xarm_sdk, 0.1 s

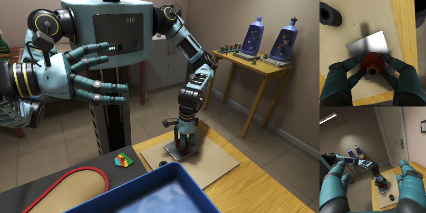R 431 -172 1221, 12 99 -7, 92 -13 -37, 112, tips 19 -66 131, 19 66 131, -19 66 131, -19 -66 131. L 416 105 846, 1 0 -100, -91 42 -1, 34, tips 20 25 130, 19 -26 131, -19 -23 130, -19 22 130. Base. Camera 785 -304 1381, -66 50 -55, 58 81 5
right.set_servo_cartesian([431.0, -171.8, 1221.3, -100.9, -68.0, 3.4])
right.set_gripper_position(850)
right.move_thumb(18.6, -65.9, 131.2)
right.move_index(18.6, 65.7, 131.2)
right.move_middle(-18.6, 65.7, 131.2)
right.move_ring(-18.6, -65.7, 131.2)
left.set_servo_cartesian([415.6, 105.5, 845.5, -179.7, 0.3, -114.5])
left.set_gripper_position(261)
left.move_thumb(20.1, 24.5, 129.6)
left.move_index(18.6, -25.9, 130.7)
left.move_middle(-18.6, -22.6, 130.2)
left.move_ring(-18.6, 22.2, 130.1)
base.move(0.0, 0.0, 0.0)

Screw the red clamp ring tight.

right.set_servo_cartesian([430.6, -172.5, 1221.4, -100.9, -68.2, 3.4])
left.set_servo_cartesian([413.6, 104.2, 842.0, -180.0, -0.1, -149.5])
left.set_gripper_position(147)
left.move_thumb(18.7, -8.0, 113.9)
left.move_index(18.6, 23.0, 99.7)
left.move_middle(-18.6, 21.8, 101.2)
left.move_ring(-18.6, -22.3, 101.3)
base.move(-0.1, 0.0, 0.0)
